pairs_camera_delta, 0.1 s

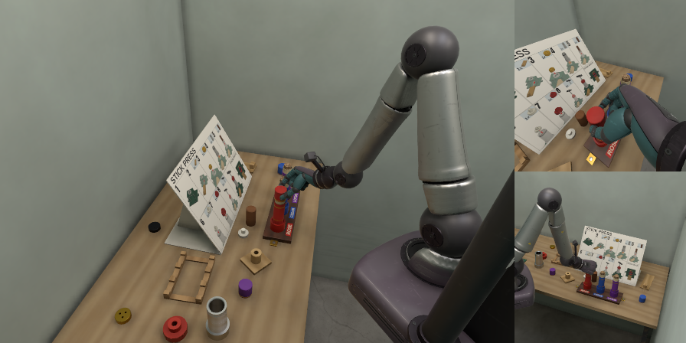R 79 62 1057, -68 62 38, -8 -58 81, 21, tips 15 21 124, 15 68 126, 6 45 62, -10 43 56, -22 42 51. Base. Camera 834, 4 -81 -58

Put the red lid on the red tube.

position x=+0 y=+2 z=+0 rotation rx=-0.4 ry=-1.6 rz=+2.1 grip=-15 thumb thumb_x=+1 thumb_y=+14 thumb_z=-3 index index_x=+2 index_y=-14 index_z=-4 middle middle_x=+0 middle_y=+0 middle_z=+0 ring ring_x=+0 ring_y=-1 ring_z=+0 little little_x=+0 little_y=+0 little_z=+0
